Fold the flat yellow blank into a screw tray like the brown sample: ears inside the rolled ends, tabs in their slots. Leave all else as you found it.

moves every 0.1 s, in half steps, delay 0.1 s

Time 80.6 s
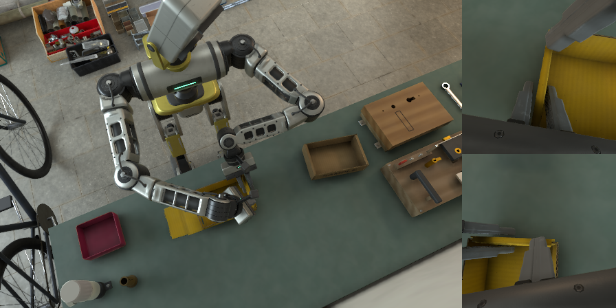C567 R512753314547583531556499417000e420715324 L509763327532576444407514466019e559716383

R496528499
R496530499
hold
hold
R496506499 L499500497500500500507
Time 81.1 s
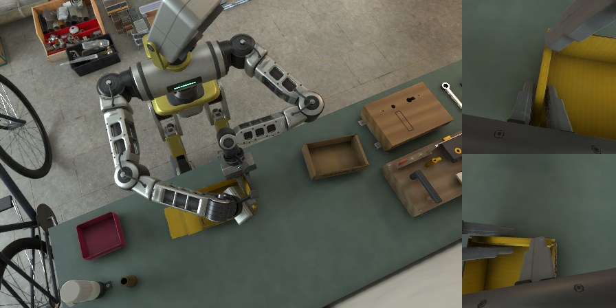C567 R512754314547583531556498417000e420716324 L509763327533576444407514466019e558716383

R494486498 L497496497
R486472498501504504500
R470466495499508502500 L497494501499500502504
R437474486499516502500 L494478506498500508500
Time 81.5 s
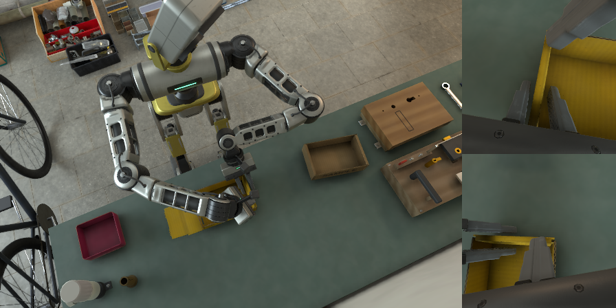C567 R511751314545584531556500417000e419714323 L508762326532576444407514466026e558716382

R410482479500524500500 L490458511496502513500
R398488478500530500500 L489442515496506520500
R401494481500534500500 L491440516497512522496
R411500484499536502500 L492458504501522517500
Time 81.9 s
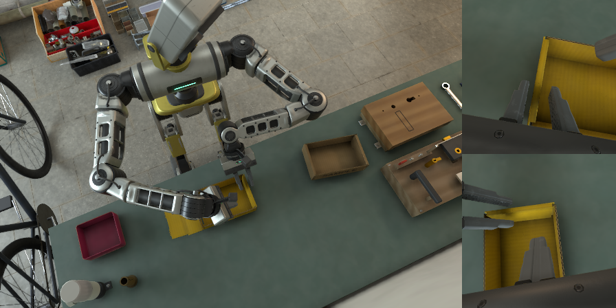C567 R494747310550584522541500409000e400713321 L507754328524577441406505467030e561714385

R418502486501536504500 L493482489503532509491
R426504489500536506500 L492494480505536504500
R432504489500538506500 L490498480504538501495
R437504488501538504500 L488498479503538497500
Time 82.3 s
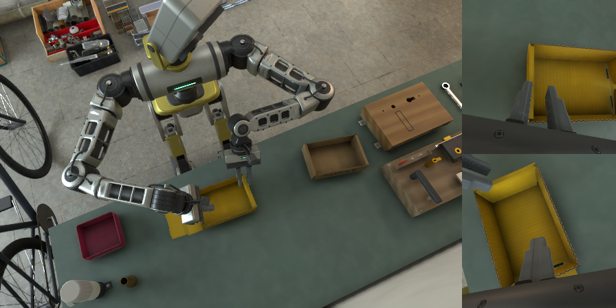C567 R476747307552585508515500401000e380713323 L505749327505580440401497487021e566711392

R441504487501536504500 L488498479504538495495e504490506
R445506489499536502500 L490498480504538495500e501488503
R449506488500538500500 L489500482503538497500e501492503
R454508487500538500500 L488506484503538497500
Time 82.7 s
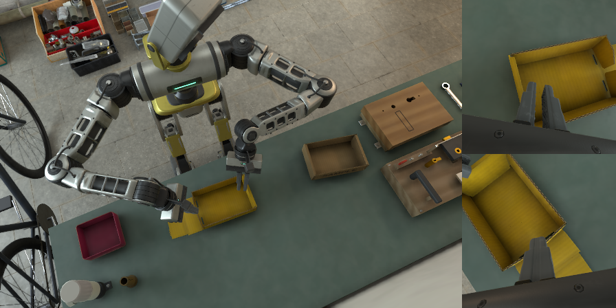C567 R463747304550586493488500401000e367711328 L502748323491581443401499515011e568709394

R456510486501538498500 L486510485505538497496
R460514487499538497500 L485518487505538497500
R462514488499538497500 L483524486505538497495
R464514488497538497500 L487534487504538499500
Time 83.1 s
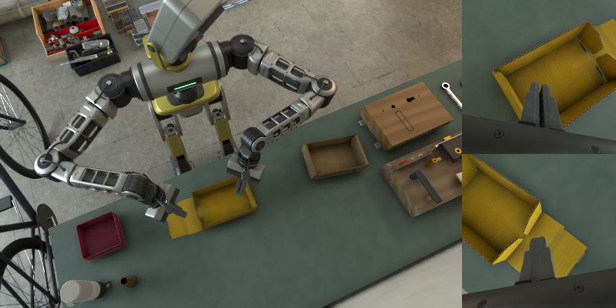C567 R454750301547586479460500408000e359711332 L499750320477583450409500542003e567710393

R464514488497538495500 L489538490503538499500
R466516489497536495500 L490540493501540498500
R466516487497536497500e483498513 L492538498501538498500
R468518488497538497500 L496542501500532500500
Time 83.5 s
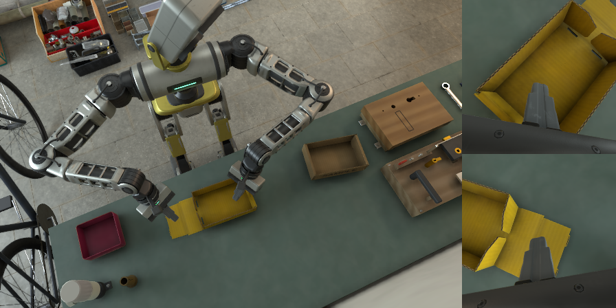C567 R446753299542584465437500423000e353712337 L497758317465585460425500566000e566714391

R469518486497538497500 L496544501500526500500
R470522488498538499500 L497540501500514500500
R470524488498538499500 L500528500
R471530486500538500500 L502518501
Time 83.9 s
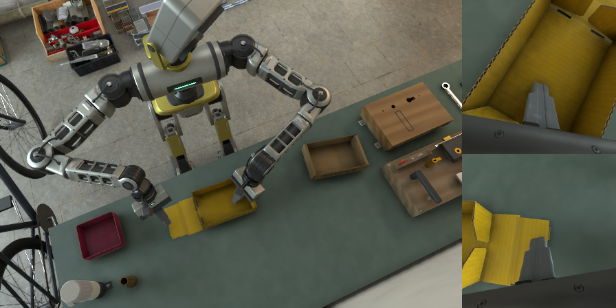C567 R439757296532582453418500443000e351713338 L496766317458585468438500578000e565718391

R471536484500536500500
R483540488500524500500
R492538493500510500500
R497524497
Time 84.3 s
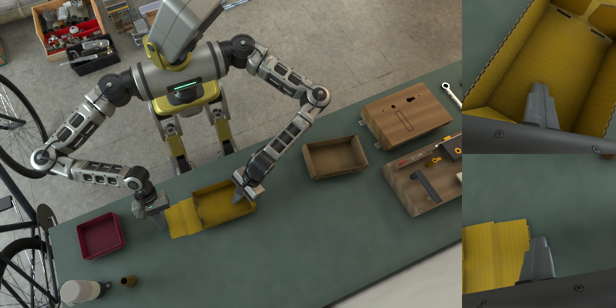C567 R434764294521582446407500464000e352716338 L496766317458584467438500579000e565718391

hold
hold
hold
R508502502
R513502506
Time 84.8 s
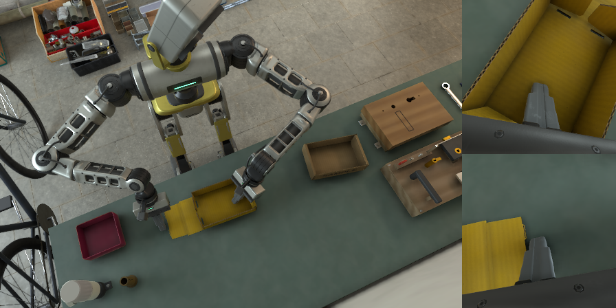C567 R434766294520582446406500465000e352717338 L496766317458584467438500579000e565718391

R517502507
R517502507
R513502504
R508500501
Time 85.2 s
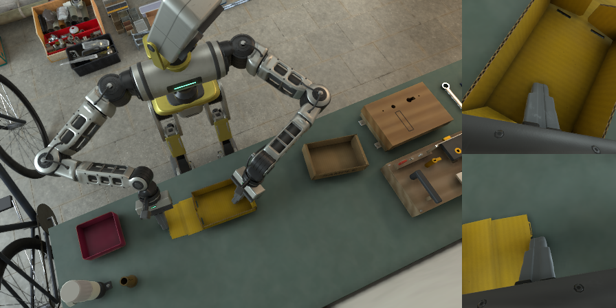C567 R436766295520582446406500465000e354718337 L496766317458584467438500579000e565718391

R508494501
R510486501
R512474502
R514468502
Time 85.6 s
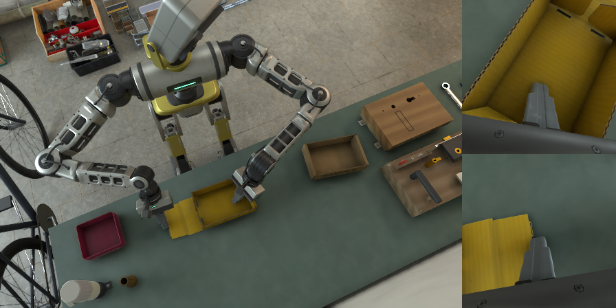C567 R436765295519582446406499466000e355718336 L496766317458584467438500578000e565718391

R516460503e509482490
R519456506e510480489
R525454508e518482485
R529456509
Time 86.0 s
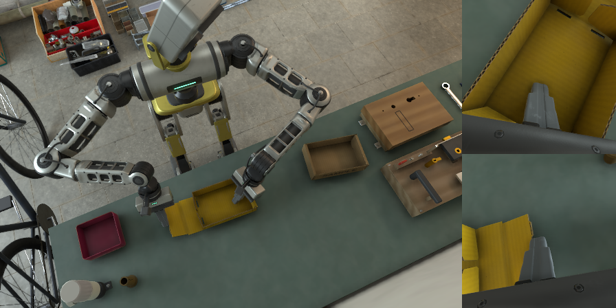C567 R438757296519582446406499465000e356715335 L496766317458584467438500578000e565718391

R533456509
R531462508
R510484501
R482512490
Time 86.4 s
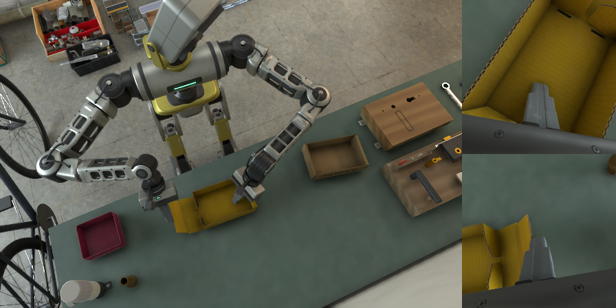C567 R444748298519582446406499465000e362712331 L496766317458584467438500578000e565718391

R461538483
R457552482
R468554488
R483548493
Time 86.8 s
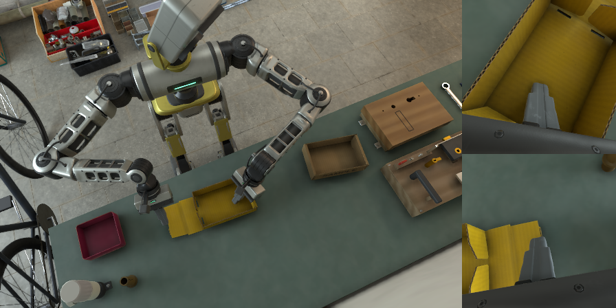C567 R438754296520582446406500465000e356714335 L496766317458584467438500578000e565718391

R491546495
R493542496
R495526496
hold
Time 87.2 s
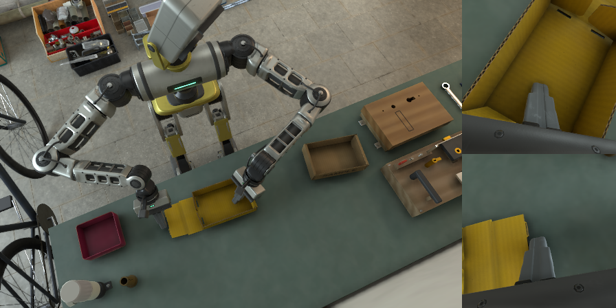C567 R435764295520582446406500465000e353717338 L496766317458584467438500578000e565718391

hold
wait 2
R510504501501502496500
R519502506504502493500
R521486507507500485500
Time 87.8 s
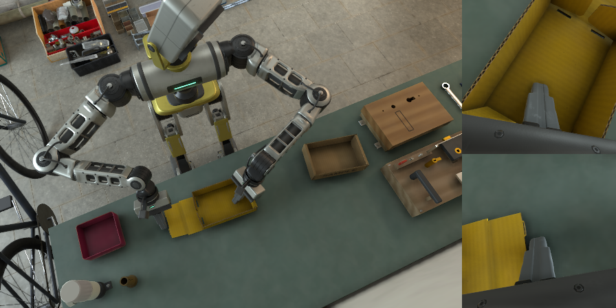C567 R435765295521582446406501465000e353718338 L496766317458584467438500578000e565718391

R519466506507500479500e489486507
R525454508509498473500e484480510
R529450514512498468510
R531456516514500464508
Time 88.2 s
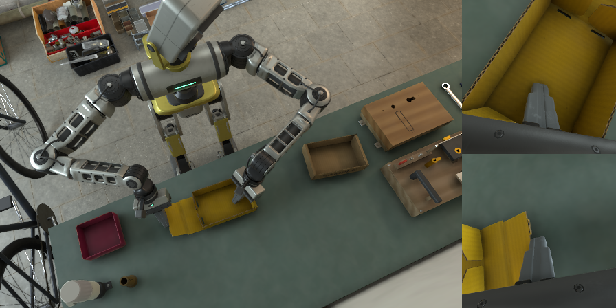C567 R439759296531581450407515466000e351716339 L496766317458584467438500578000e565718391

R532464517514500463517
R534474517514498463500
R536480518514498463524
R544486520514498464500
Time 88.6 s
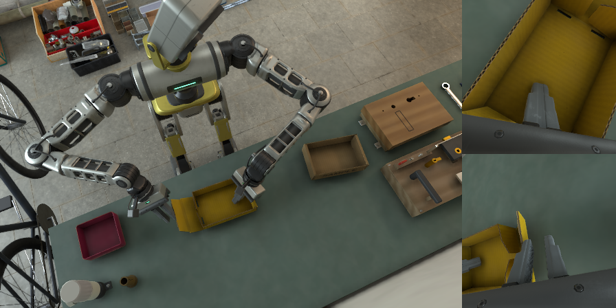C567 R445751300552574458415542469017e347714342 L496766317458584467438500578000e565718391

R553492523513500466509
R560500528509500471500
R560508528507500479506
R558514527502500492500e536522472
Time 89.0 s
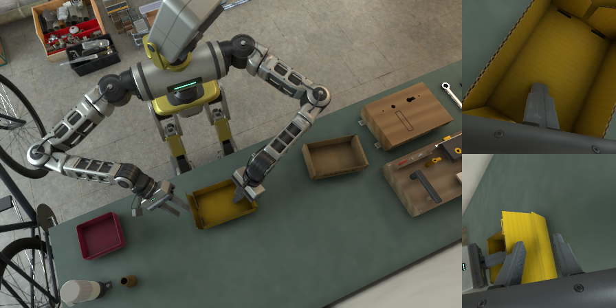C567 R456749305568563464427563474040e348718342 L496766317458584467438500578000e565718391

R553518525498500506506
R538514520492500518500
R524510512486500529505
R513510506484500537500
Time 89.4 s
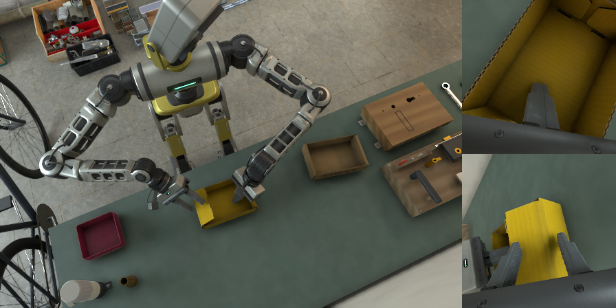C567 R466752310567564463426562473051e357722336 L496766317458584467438500578000e565718391

R509514505484502537500
R504520506484502537500
R501528504482502536500
R496532501482502536500e558492477
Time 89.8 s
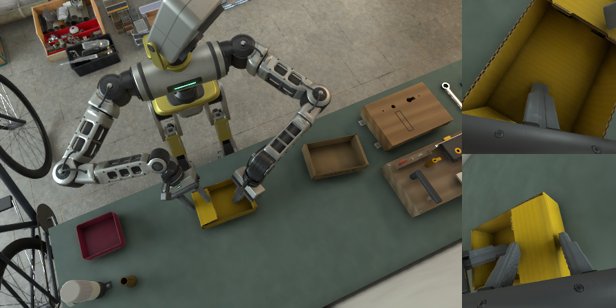C567 R468754312550574454413539468056e370722328 L496766317458584467438500578000e565718391

R492534498482502536489
R491526495482500536500
R490520497484500537490
R489514494486500537500 L499518502503500499500
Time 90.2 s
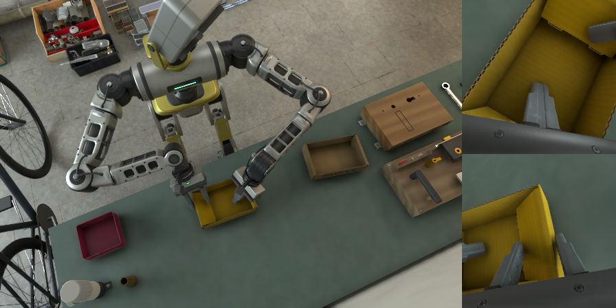C567 R467759312530577443407511466045e381721324 L496766317458584467438500578000e565718391

R487512494488500536494
R487510494493500523495
R489508494497500510490
R489506494501500503492
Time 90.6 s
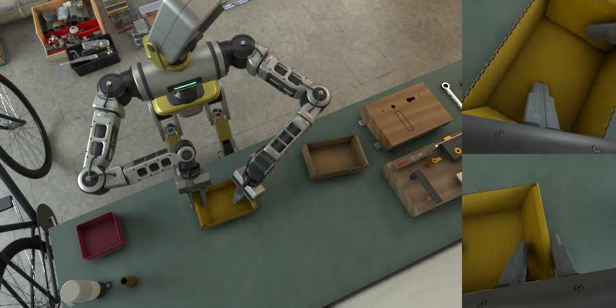C567 R465761311513576436407487466031e390719322 L496766317458584466438500578000e565718391

R491504495502500501484
R489504494
R489504494
hold
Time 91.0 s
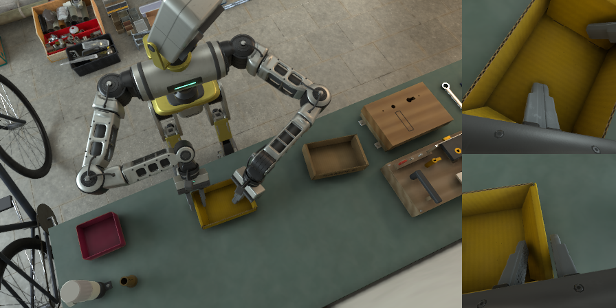C567 R464761311514576436407487465027e389719322 L496766317458584466438500579000e565718391

hold
hold
R495504496498502506490
hold
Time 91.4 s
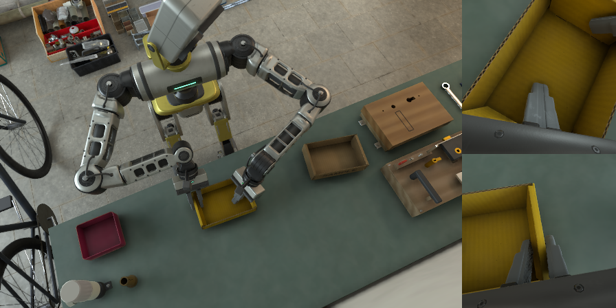C567 R464761311514576436407488465019e387719323 L496766317458584466438500579000e565718391

hold
hold
hold
L503502503
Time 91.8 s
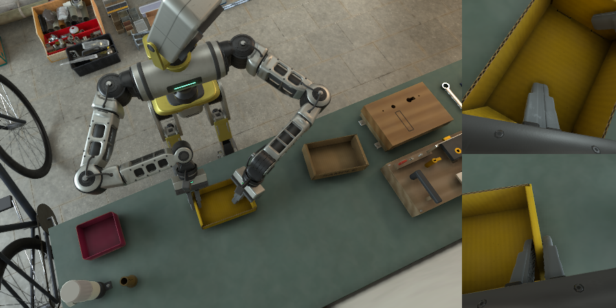C567 R463761311513576436407487466013e387719322 L496766317458584466438500579000e565718391

R501504498501500503496 L505486504503502499500
L498458493503510499500
R499504497 L488434479500520500500
L474438469500528500500
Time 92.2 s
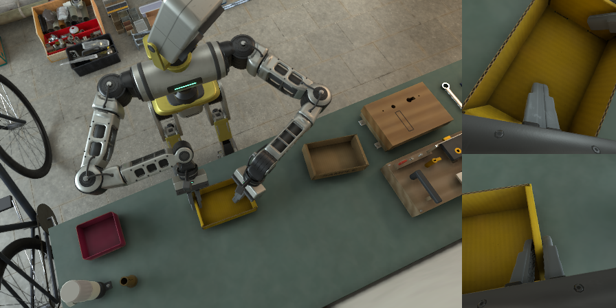C567 R463761311513576436407487466013e388719322 L496762317457585469441500580000e565717391

L467452464501534498500
L461464464501538496500
L459474466501538496500
L446482464501534496500
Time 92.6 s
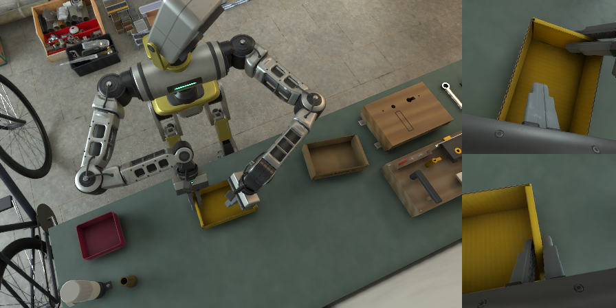C567 R463761310513576436407487466012e388719322 L490751310452586480461500592000e557712380

L434490462501532498500
L421498460499526504500
L418508461498520508500
L442522473498512506500
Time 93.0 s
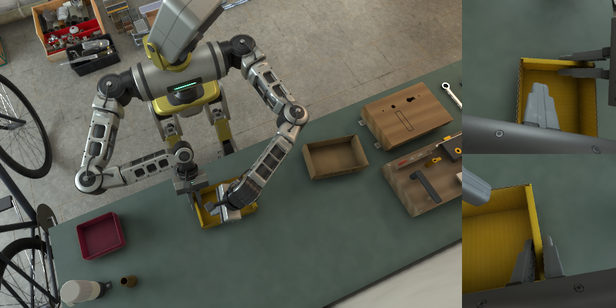C567 R463761310513576436407487466012e388719322 L476748302449586492484499599000e541711368

L473530487499504504500
L494530494
L499524497
L500518500
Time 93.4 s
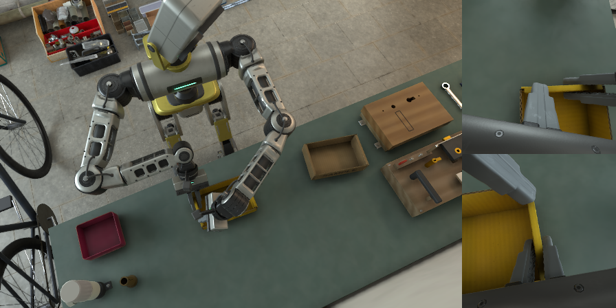C567 R463761310513576436407487466012e388719322 L468753298446584495490500599000e533713364

L502518501
hold
hold
R494504498 L503520499
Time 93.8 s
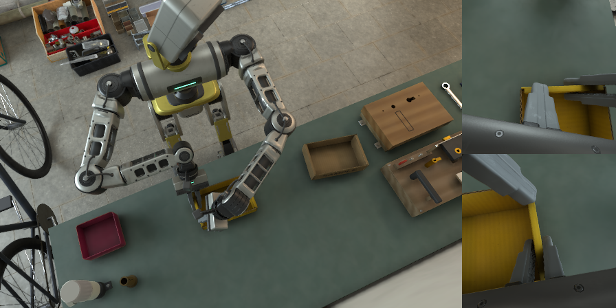C567 R463761310513576436407487466013e388719322 L468753298445583494489501599000e533714364

R491504495
L503522499
R493504496499502504510 L502522501
R495504496499502504506 L502524501
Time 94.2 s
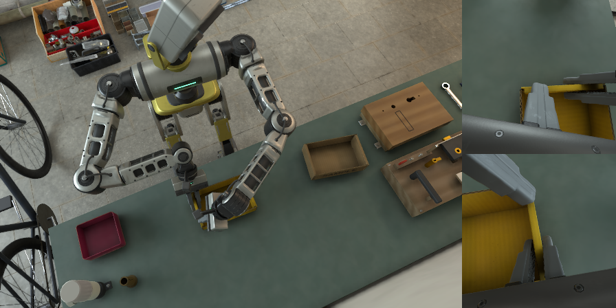C567 R463761310513576436407487465017e387719323 L468753298445583494490501599000e533714364

R499502497 L502522501
R499502497 L502524501
L502526501
L504528501
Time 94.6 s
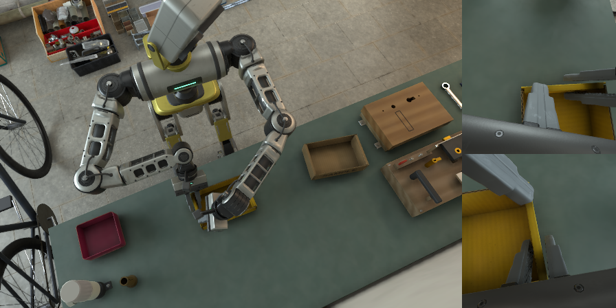C567 R462762310512576436407486466019e387719323 L468754298445583493489501599000e533714364

L504530501
R501504498
hold
hold
hold
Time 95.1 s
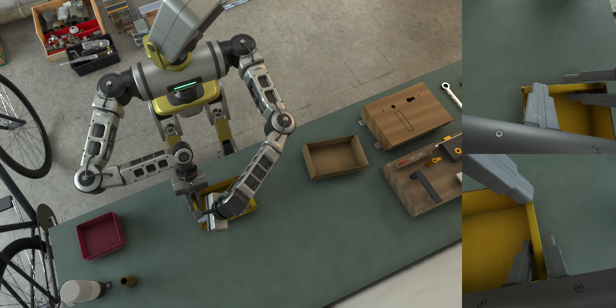C567 R462762310512576436407486466019e387719323 L468754298444583493489501599000e533715364

R503498499500500500506 L504510501
R504496499 L506490502
R504496499 L513472506503496497500
R504494501501500498505 L525458512500492500510
R501478511502498492500 L552458527499484502509e565482532
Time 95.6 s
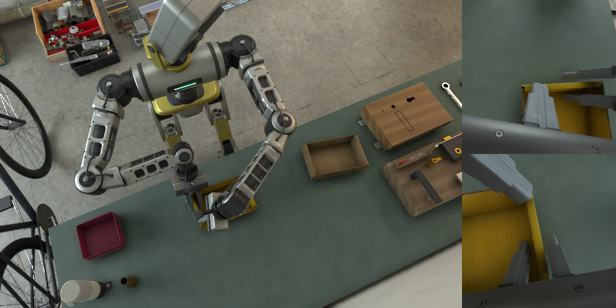C567 R463762310512576436407486466025e388719322 L469751299446584494488500599000e534713365

R498458518507498485500 L576462539499476504505e592482553
R494436519511494480500 L585462548500470506500
R490420511511488480506 L583462550499466508513
R478418495507478485500 L579462549497466510500
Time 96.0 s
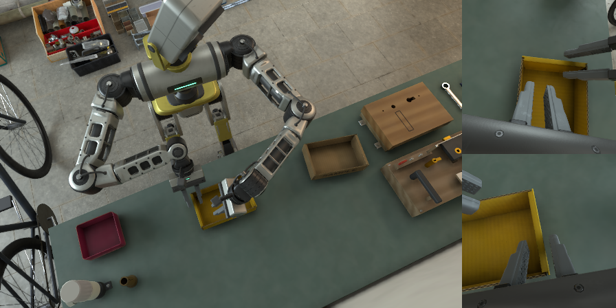C567 R462753313520577440407496464030e383716323 L483743306445582484472500596016e551709375

R469424479501468490506e408460531 L575464547495466509510
R462438469497464497500 L569468545495464509500
R462450462494466500500 L562470543495466509505
R469468465493472502500 L550478535496472507500
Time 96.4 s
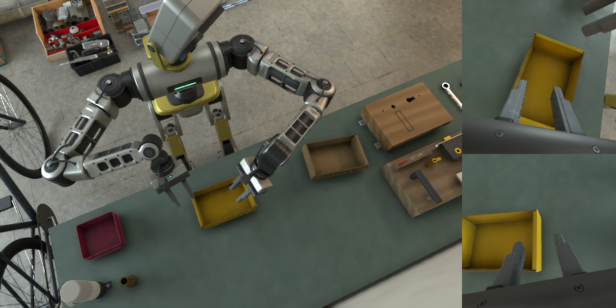C567 R456737310538576447416504445042e365709329 L499735316446578467448501586035e567708393

R478482472493480502500 L534486526498480506500
R486492485 L517494512499490504500
R496498494497498501503
hold
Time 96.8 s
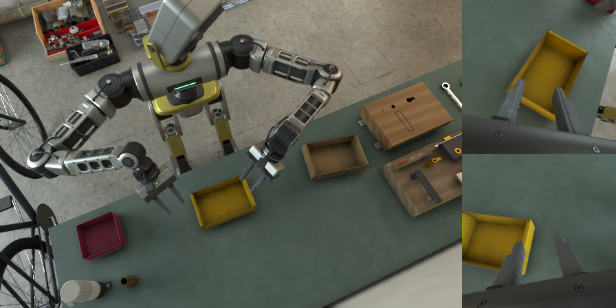C567 R451732304545574450426500433042e356707334 L507731322449574457435500576040e573707404

R500502500500500500500 L500500500
hold
L500500500
hold
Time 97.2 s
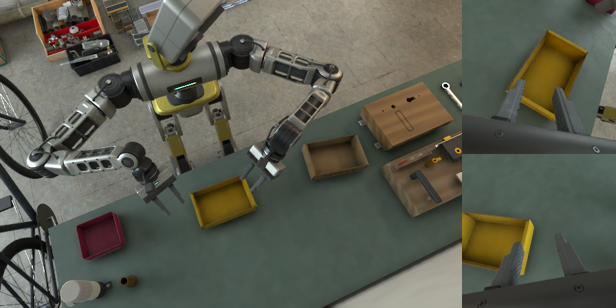C567 R451732304545574450426500433045e356707334 L507731322449574457436500576040e573707405

hold
hold
hold
R501500503 L499500502
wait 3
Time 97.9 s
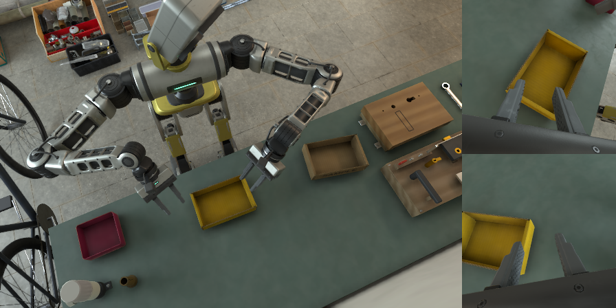C567 R451732304545574450426500433045e356707334 L507731322449574457436500577040e573707405

hold
hold
hold
hold
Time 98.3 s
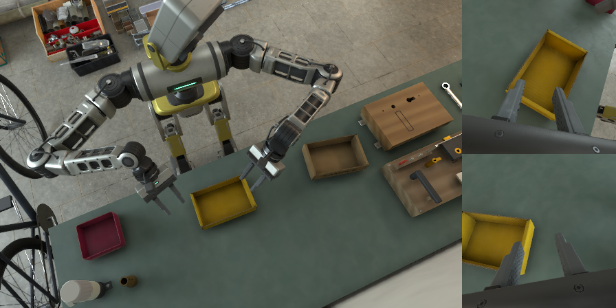C567 R451732304545574450426500433045e356707334 L507731322449574457436500577040e573707405

hold
hold
hold
hold
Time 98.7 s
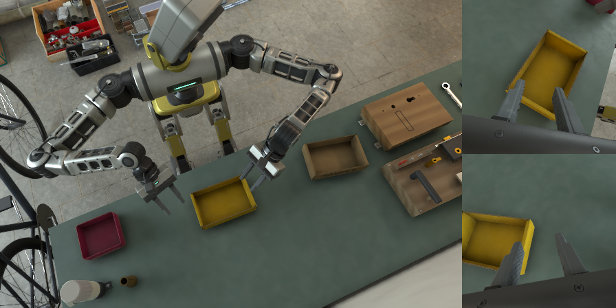C567 R451732304545574450426500433045e356707334 L507731322449574457436500577040e573707405

done
